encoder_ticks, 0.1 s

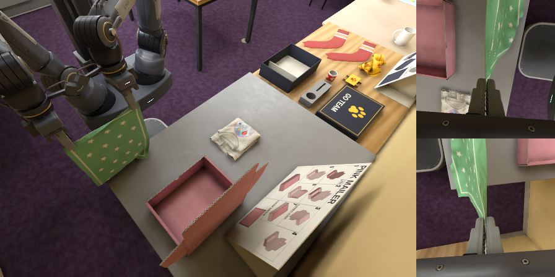R joints 62 -4 59 100 -18 71 -90, 398 -307 309, 18 -2 -98, 98 0 18, 2. L joints -52 35 1 76 -22 80 -34, 399 -100 318, 18 2 -98, -98 1 -18, 2. Torso joints 504. Base. Camera 889 -253 832, -39 39 -83, 69 73 2
2754,2005,2717,3190,1845,2851,1020,2,1459,2449,2055,2917,1801,2956,1664,2,504,0,0,2048

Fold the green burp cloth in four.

2739,2063,2745,3177,1784,2860,1076,0,1475,2469,2054,2899,1806,2955,1647,1,504,0,0,2048
